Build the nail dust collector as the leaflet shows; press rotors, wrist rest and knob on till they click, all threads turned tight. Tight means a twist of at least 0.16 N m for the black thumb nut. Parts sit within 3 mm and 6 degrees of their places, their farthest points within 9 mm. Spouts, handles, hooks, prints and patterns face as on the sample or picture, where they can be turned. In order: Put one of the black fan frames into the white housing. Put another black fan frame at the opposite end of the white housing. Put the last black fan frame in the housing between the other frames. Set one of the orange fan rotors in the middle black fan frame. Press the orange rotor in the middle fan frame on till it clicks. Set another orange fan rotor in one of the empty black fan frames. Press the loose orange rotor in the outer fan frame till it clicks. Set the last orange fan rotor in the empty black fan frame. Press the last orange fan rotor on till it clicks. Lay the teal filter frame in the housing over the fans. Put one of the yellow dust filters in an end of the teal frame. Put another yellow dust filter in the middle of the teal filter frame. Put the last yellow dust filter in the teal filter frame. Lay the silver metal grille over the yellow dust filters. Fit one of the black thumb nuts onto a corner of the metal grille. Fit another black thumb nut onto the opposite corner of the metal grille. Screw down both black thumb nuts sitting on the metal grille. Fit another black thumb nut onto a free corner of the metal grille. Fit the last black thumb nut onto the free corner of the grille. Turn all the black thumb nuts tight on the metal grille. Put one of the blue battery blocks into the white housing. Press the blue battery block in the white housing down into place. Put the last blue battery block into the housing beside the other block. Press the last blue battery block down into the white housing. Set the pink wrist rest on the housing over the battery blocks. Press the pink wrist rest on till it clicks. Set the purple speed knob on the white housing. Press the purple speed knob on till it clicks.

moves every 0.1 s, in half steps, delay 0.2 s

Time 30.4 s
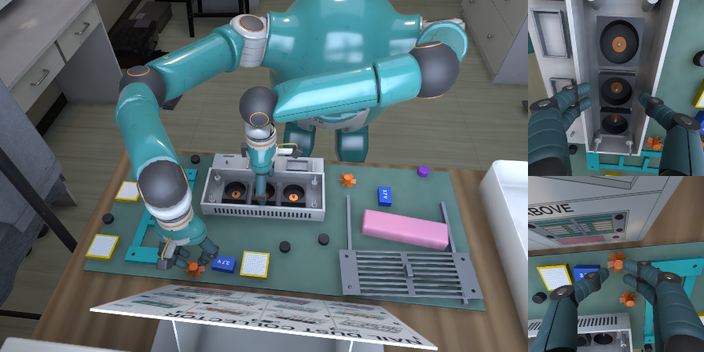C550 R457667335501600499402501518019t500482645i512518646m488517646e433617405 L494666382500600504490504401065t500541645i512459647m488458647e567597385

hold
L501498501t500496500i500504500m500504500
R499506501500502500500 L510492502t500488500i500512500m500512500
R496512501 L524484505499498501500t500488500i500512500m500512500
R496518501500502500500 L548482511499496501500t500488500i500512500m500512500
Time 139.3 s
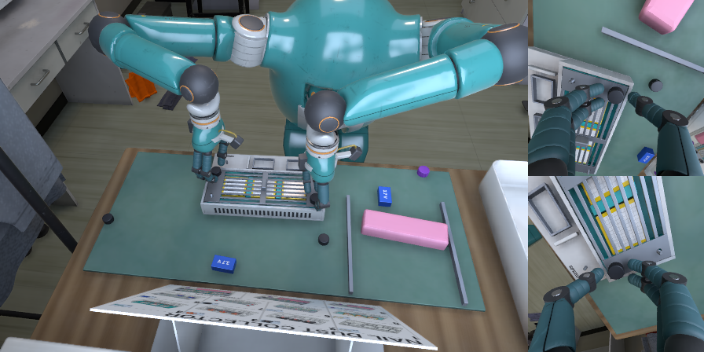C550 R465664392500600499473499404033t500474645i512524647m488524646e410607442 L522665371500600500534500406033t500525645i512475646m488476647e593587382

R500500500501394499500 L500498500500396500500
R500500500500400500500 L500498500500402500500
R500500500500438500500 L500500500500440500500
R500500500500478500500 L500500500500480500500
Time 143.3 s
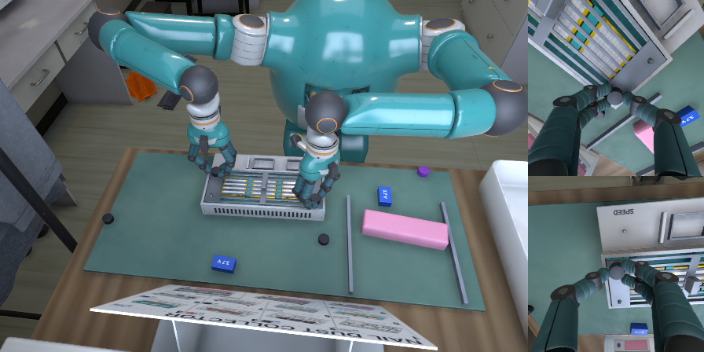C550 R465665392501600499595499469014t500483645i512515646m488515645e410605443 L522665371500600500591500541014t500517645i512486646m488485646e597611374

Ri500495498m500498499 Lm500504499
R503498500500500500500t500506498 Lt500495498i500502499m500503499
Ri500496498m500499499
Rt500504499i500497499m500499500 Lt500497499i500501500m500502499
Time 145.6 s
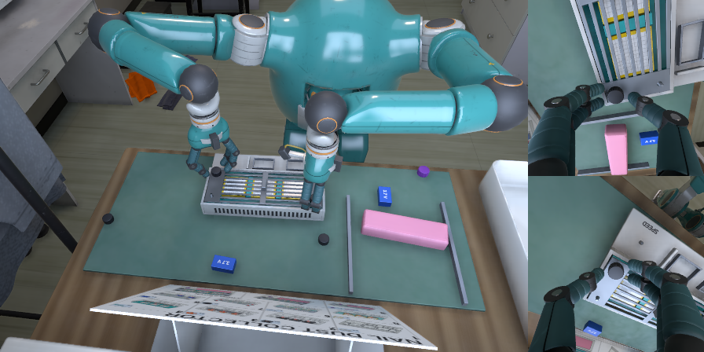C550 R465664392501600499578500563032t500475645i512524646m488524646e410606443 L522665371500600500518500598033t500526645i512476646m488476646e596607374

R500500500500394500500 L500500500499394501500
R501500499500392500500 L500500500500396500500
R500500500500392500500 L500500500500396500500
R500500500500392500500 L500500500500394500500
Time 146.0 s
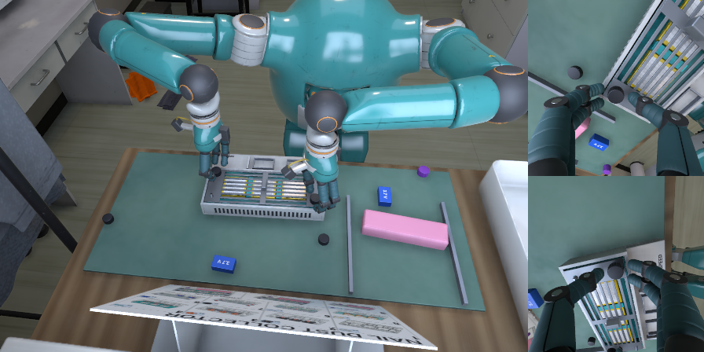C550 R465664392501600499509501600033t500475645i512524646m488524646e410606443 L522665371500600500443500582033t500526645i512476646m488476646e596603376

R500500500500392500500e501496501 L500500500500396500500e497480506
R500500500500392500500 L500500500499396501500
R500500500500394500500 L500498500499396501500
R500500500500394500500 L500498500500394500500
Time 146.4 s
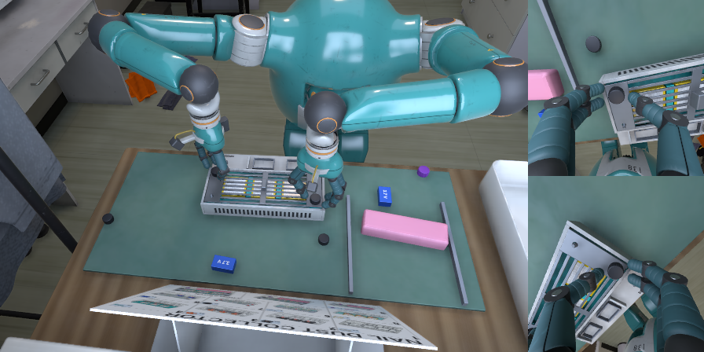C550 R465664392501600499433501574033t500475645i512524646m488524646e410606443 L522665371500600500401500517033t500526645i512476646m488476646e596599377

R500500500500394500500 L499500499500396500500e497478508
R500500500500392500500 L500500500500396500500
R500500500500392500500 L500500500500396500500
R500500500500392500500e500496503 L500500500500394500500
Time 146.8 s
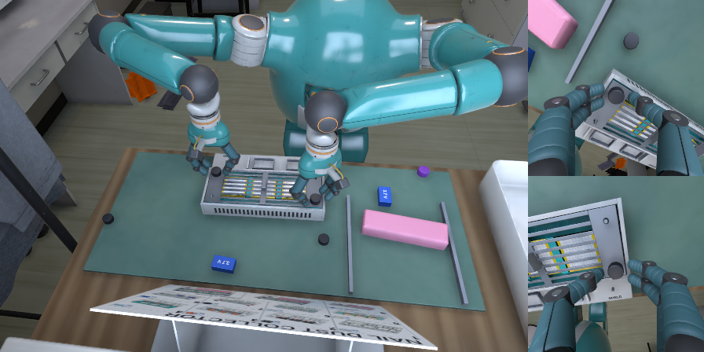C550 R465664392500600499400500503033t500475645i512524646m488524646e410607443 L522665371500600500419500441033t500526645i512476646m488476646e595595378

R500500500500392500500 L500498500500396500500
R500500500500392500500 L500500500500396500500e495474513
R500500500501394499500 L500500500499396501500
R500500500501394499500 L500500500499396501500
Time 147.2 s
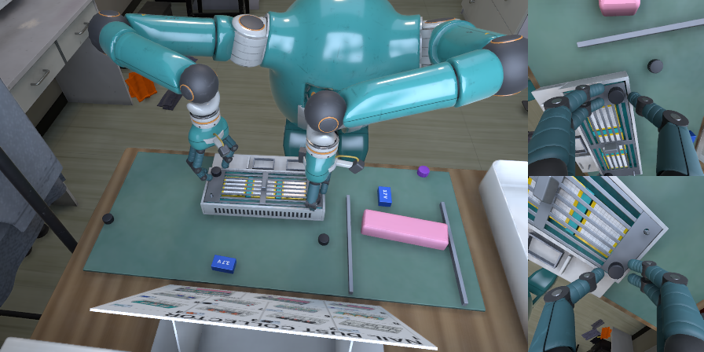C550 R465664392500600499430499429033t500475645i512524646m488524646e410607443 L522665371500600500485500401033t500526645i512476646m488476646e594591380

R500500500500392500500 L500500500500394500500
R500500500500392500500 L500500500500396500500
R500500500500394500500e500496500 L500500500500396500500e488472516
R500500500500394500500 L500500500501396501500
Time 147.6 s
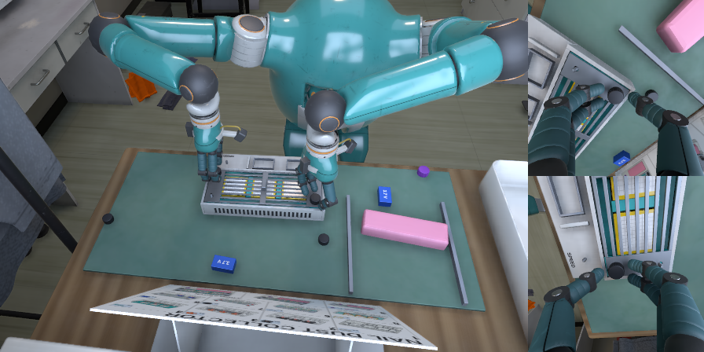C550 R465664392501600499504499400033t500475645i512524646m488524646e410608443 L522665371500600499560499420033t500526645i512476646m488476646e593586383

R500500500500400500500 L499498499500402500500
R500502500500438500500 L500500500500440500500
R499500499500478500500 L500500500500480500500
hold
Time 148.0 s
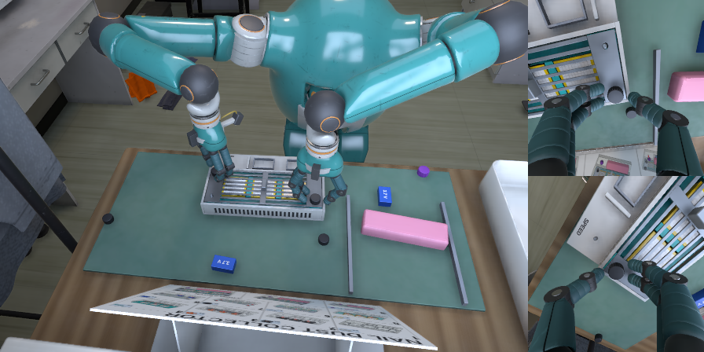C550 R465664392501600499565499424033t500475645i512524646m488524646e410608442 L522665371500600500596500474033t500526645i512476646m488476646e590581386

hold
R500502500t500504500i500496500m500496500 Lt500496500i500503500m500504500
R500504500t500505500m500495500 L499502501t500495500
Rt500505500i500495500 Li500504500m500504500
R500500500500508500500t500505500i500495500m500495500 L500502500501508501500t500495500i500504500m500504500
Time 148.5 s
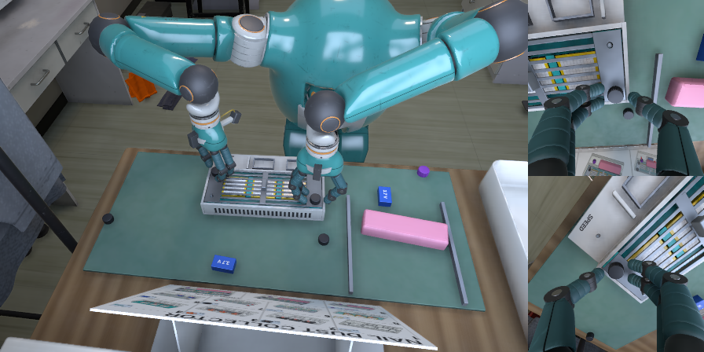C550 R465664392501600499566499425029t500476645i512523646m488523646e410608442 L522665371500600500597499475030t500524645i512477646m488477646e590581386

R500500500500546500500t500503499i500498499m500498499 L500502500501544501500m500504500
R500500500500588500500t500513495i500491497m500490497 L500500500500586500500t500499500i500500501m500501500
R500500500500606500500t500522490i500484494m500484494 L500500500500604500500t500494498i500503499m500504499
R500500500500610500500t500524489i500483494m500483494e501494501 L500500500500606500500t500485493i500510496m500510496
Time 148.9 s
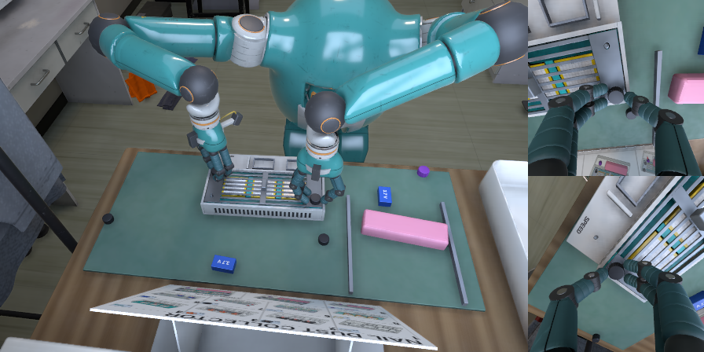C550 R465665392501600499546499411019t500481645i512518646m488518646e410608442 L522665371500600500588500453021t500519646i512481646m488482646e592584384

R501500499500610500500t500519492i500487496m500489496 L500500500500606500500t500477489i500516493m500516493
R500498497499610501500t500516493i500489496m500492497 L499500501500608500500t500482492i500511496m500512495e506522489
R500498497497610500500t500514494i500492497m500494498 L497500503500608500500t500482492m500513495
R500500497497608500500t500512496i500494498m500496499 L497498503500606500500
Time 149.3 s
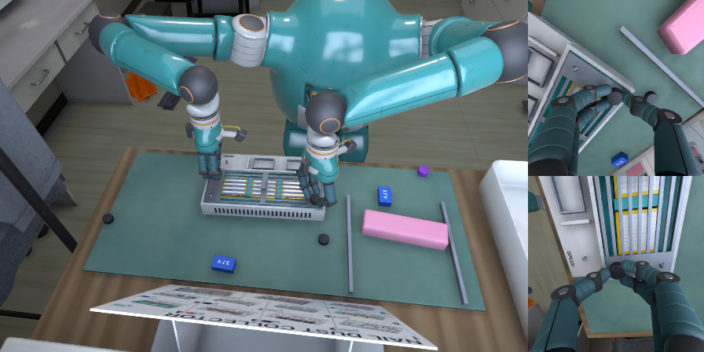C550 R465665392501600500465500406012t500484644i512514645m488512645e410607443 L522665371500600500527500404013t500516644i512487644m488485645e594589381

R500500497500610500500t500510496i500495498m500497499e501494499 L498498504500608500500i500508498e506518492
R499500496500612500500t500509497i500496499m500498500 L498500504500608500500t500483493m500512496
R497500497500610500500t500508497i500497499m500499500 L500500503500608500500
R497500497500610500500t500507498i500498500m500499500 L500500503500608500500t500484494i500507498m500511497
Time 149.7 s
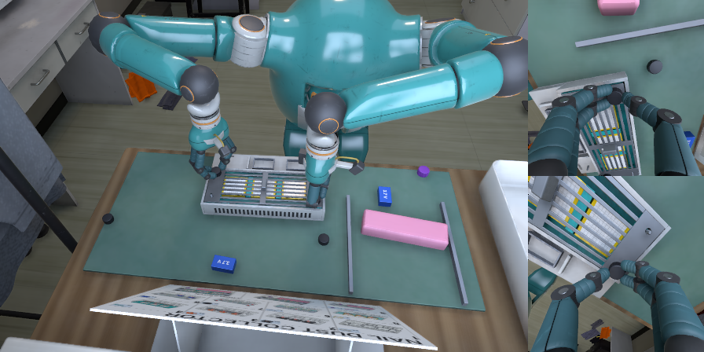C550 R465665392501600500407500462013t500483645i512515645m488513645e410607443 L522665371500600499448499414013t500516644i512487644m488485645e595594379

R497500497499610501500t500506498i500499500m500500499 L501500504501608499500t500486494i500505498m500510497e503514494
R496500498499612501500t500505498m500501500 L501500504501608499500t500488495i500504499m500508497
R497500500500612500500t500504498i500501500 L503500503500608500500t500490496i500502499m500506498
R497500500500610500500e501490504 L503500503500608500500t500492497i500501500m500504499
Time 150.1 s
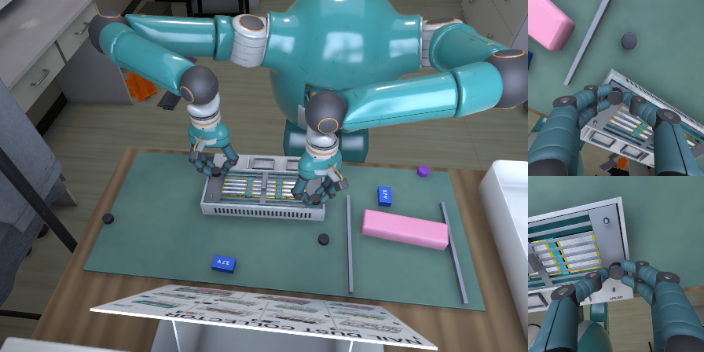C550 R465664392501600499410501543015t500483645i512515645m488515645e410607443 L522665371500600500402500479013t500516645i512487645m488485646e596598377

R497500500500610500500t500506498i500499500m500498500 L501500501499606499500t500493498i500501500m500503499
R499500501500612500500t500508497i500497499m500496499 L501502501499606499500t500493498i500501500
R499500501501612501500t500510497i500495499m500494498 L503502500501608499500t500494498i500500499m500502499e502514496
R499500501501610501500i500496499 L503502500501608499500t500495498i500500499m500501499
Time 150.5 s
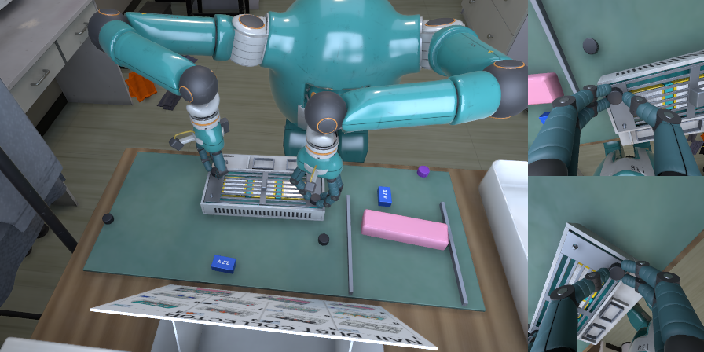C550 R465664392501600499472502596015t500483645i512515646m488516646e410606443 L521665371500600499418500557015t500517645i512485645m488485646e596603376

R499500501500610500500t500509497i500497499 L501500499500608500500t500496499m500499500
R500500503500610500500t500506498i500499500m500497499 L501500499500608500500t500495498i500501500m500499500
R501500501500610500500t500504498i500501500m500498499 L501500499500608500500t500492497i500504500m500502500
R501500501500610500500t500503499i500502501m500498500 L499500499500608500500t500491496i500505499m500504499e496508498
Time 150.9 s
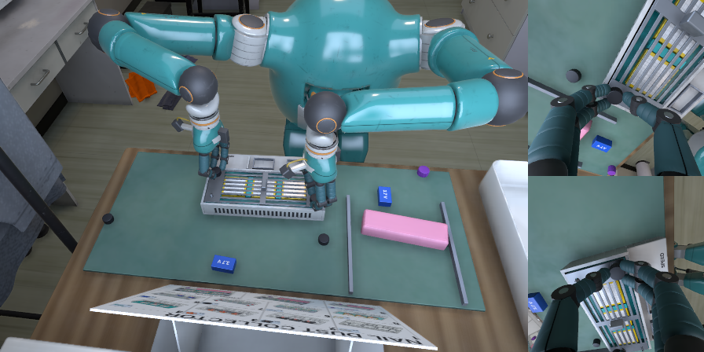C550 R465664392501600499552501585014t500484645i512513645m488516646e410606443 L522665371500600500485500599015t500517645i512484645m488486645e597607375

R503500500500612500500t500502499i500504501m500498500e500492503 L499502499500608500500
R503500500500612500500t500503499m500496499 L499500499499608501500t500492497i500503499m500503499
R501500499500610500500i500501500m500497499 L497500500500608500500t500494498m500501500
R501500501500602500500i500499500m500499500 L497500500500602500500
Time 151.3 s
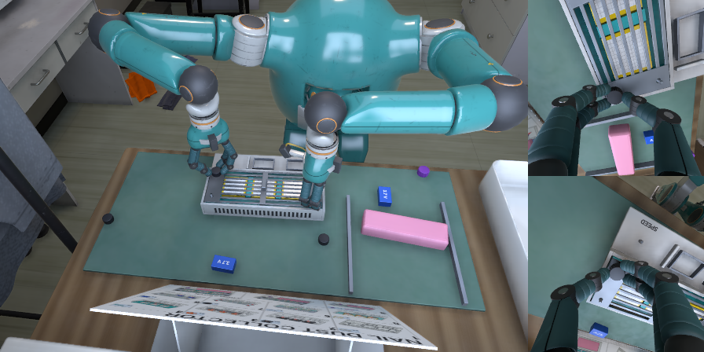C550 R465664392500600499598500518016t500483645i512515646m488516646e411605443 L522665371500600500561500579014t500516645i512485646m488487645e597609374

R501500501501564499500t500505499i500497499m500499500 L496500501501564501500m500498500
R501500501499524499500 L496500504500524500500i500506498m500497501
Li500505498
R501500501500500500500t500504499i500499500 Lm500499501
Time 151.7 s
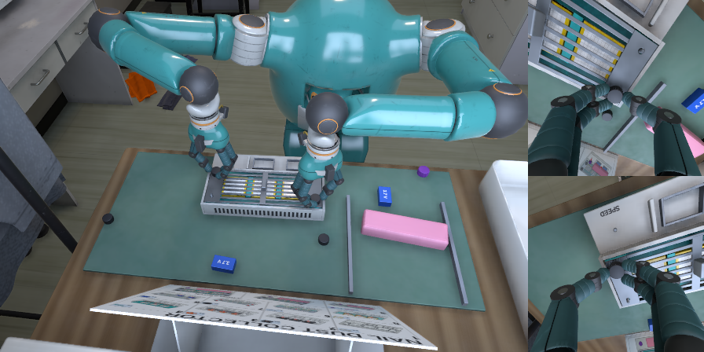C550 R465664392501600499592499460016t500482645i512516646m488515646e410605443 L522665371500600500595500532014t500517645i512483646m488487645e597611374

Rt500502499m500500499 L497500503t500495499i500503499
Rt500501500i500499500m500500499 Lt500498500i500501500m500501500
Rt500499500i500501500m500501500 Lt500501500i500499500m500500499
Rt500498500i500502500m500502501 Lt500502499i500497500m500499499
Rt500497500i500504500m500504501 Lt500503499i500496500m500497499
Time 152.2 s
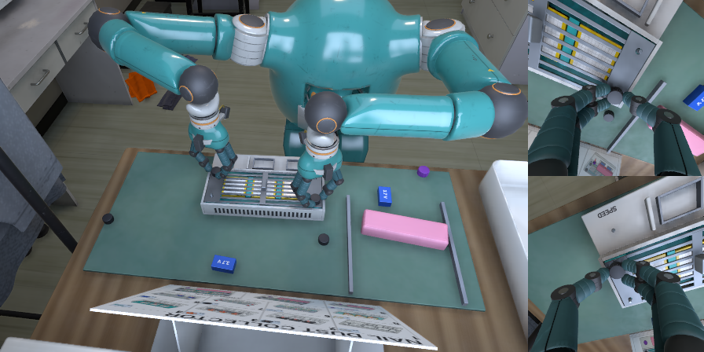C550 R465664392500600499591499459017t500482646i512516646m488515645e410605443 L522665371500600500595500531016t500518645i512484646m488485646e596611374

Rt500496500i500505500m500505500 Lt500504500i500495500m500496500
Rt500494500i500506500m500507500 Lt500506501i500494501m500492501
Rm500506500
Ri500503500
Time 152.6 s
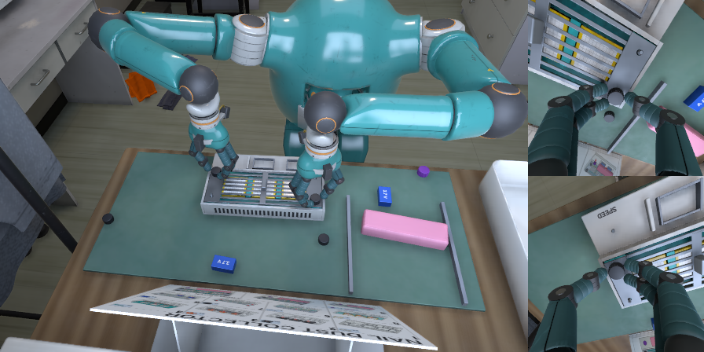C550 R465664392501600499591499459026t500477646i512521646m488520646e410605443 L522665371500600500595500531025t500522645i512479646m488481645e596611374

Li500498500m500497501
R500500500500496500500 L500500500500498500500
R500498500500484500500 L500498500500484500500i500499500
R500498500500466500500 L500496500500466500500
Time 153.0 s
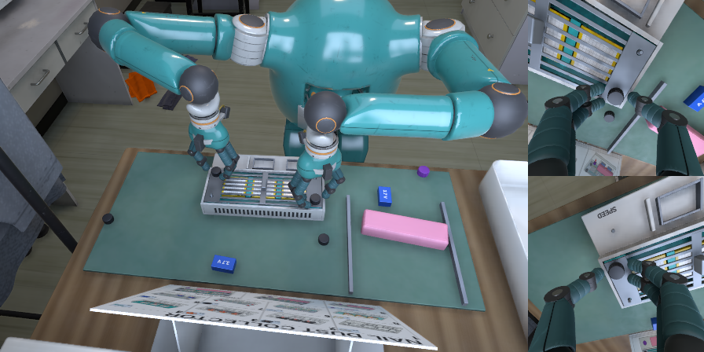C550 R465664392501600499592499460032t500474646i512524646m488524646e411605443 L522665371500600500595500532032t500525646i512476646m488476646e596611374

R500498500500434500500 L501498499500436500500e500486503
R500498500500406500500 L501500499500410500500
R500500500500394500500e501498499 L500500500500398500500
R500500500500390500500 L499498501500396500500
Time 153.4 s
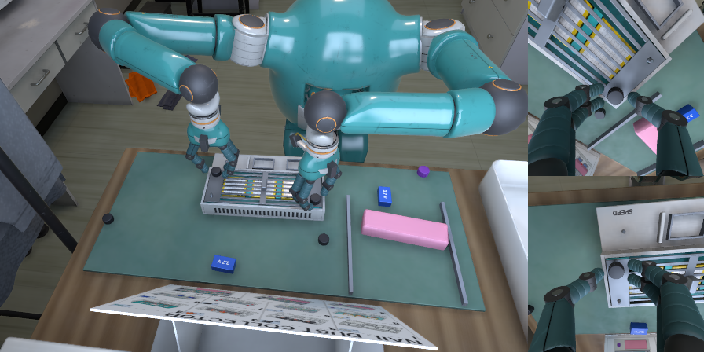C550 R465664392501600499600499506033t500474646i512524646m488524646e410606443 L522665371500600500571500570032t500525646i512476646m488476647e596609374

R500500500500390500500 L500500500500396500500
R500502500500390500500 L500500500500396500500
R500500500500390500500 L500500500500396500500e501484504
R500500500500392500500e503498497 L500500500499396501500
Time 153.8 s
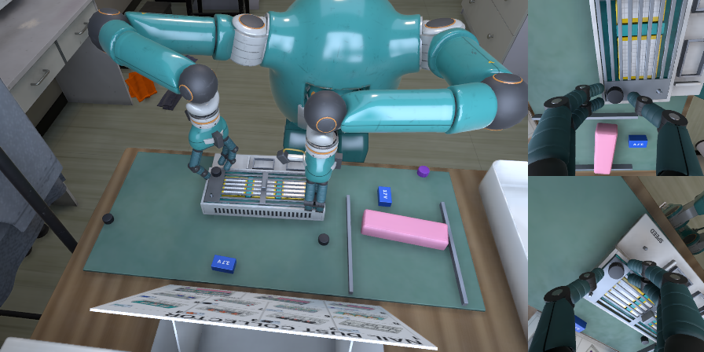C550 R465664392501600499562500578033t500474646i512524646m488524646e410606443 L522664371500600500500500600032t500525646i512476646m488476647e596606375

R500500500500392500500 L500500500499396501500
R500500500500390500500 L500500500500396500500
R500500500500390500500 L500500500500396500500
R500500500500390500500 L500498500500396500500e500482506
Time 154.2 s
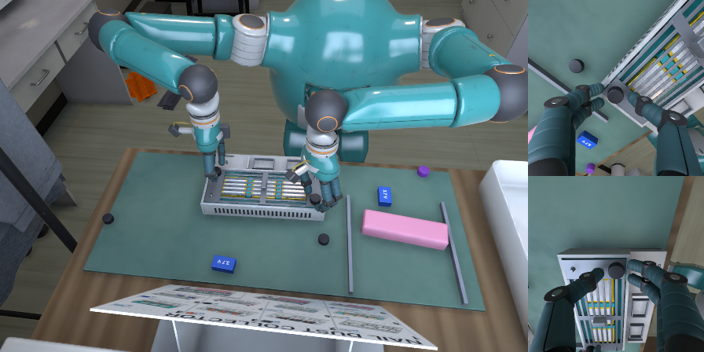C550 R465664392501600499485501599033t500474646i512524646m488524646e410606443 L522665371500600500429500570032t500525646i512476646m488476647e596603376

R500500500500390500500 L500500500500396500500
R500500500500398500500e500494503 L500500500500402500500
R500500500500436500500 L500500500500438500500
hold
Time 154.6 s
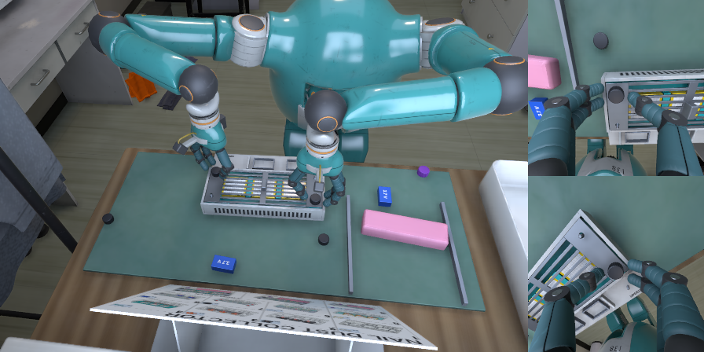C550 R465664392501600500418501557033t500474646i512524646m488524646e410606443 L522665371500600500400500501032t500525646i512476646m488476647e596599377

hold
hold
R500502500t500506500i500492500m500492500 L499502499501500501500t500495500i500508500m500509500
R501506499497500500500i500490500m500490500 L500506497i500510500m500510500
Rt500506500i500495500m500496500 Lt500495500i500506500m500505500
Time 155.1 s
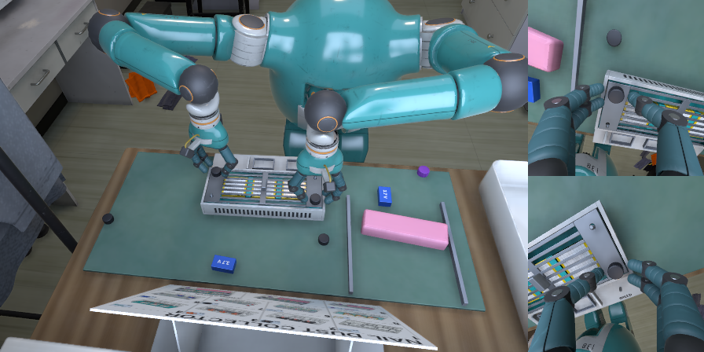C550 R465664392501600499413501549032t500474646i512524646m488524646e410606443 L522664371500600500400500491032t500525646i512476646m488476647e596599377

R500502500500500500500t500506500i500495500m500495500 Lt500495500i500505500m500505500
Rt500503499i500498500m500498500 Lt500495500
R500500500500502500500t500512495i500491497m500490497 L500500500500504500500t500494498i500504499m500505499
R499500501500516500500t500521490i500485494m500484494 L500500500500516500500t500483492i500512495m500513494
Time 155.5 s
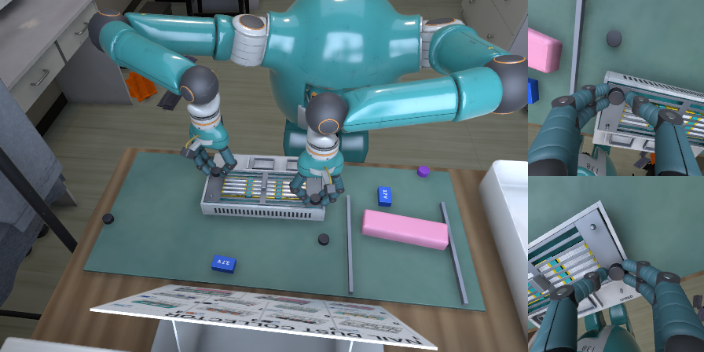C550 R465665392501600498413501549017t500482646i512516647m488516647e410606443 L522665371499600500400499491018t500519646i512484646m488484647e596599377

R499500501500532500500t500521490i500484493m500484493 L500502500500530500500t500474486i500518491m500520490
R500498500500538500500t500523489i500484493m500483492 L501500501500538500500t500481491i500512495m500515494e500500500
R500498500500538500500i500485494m500483493 L503498500500538500500i500512495m500514494
R499498501500524500500 L501498501500524500500t500478489i500515494m500517493
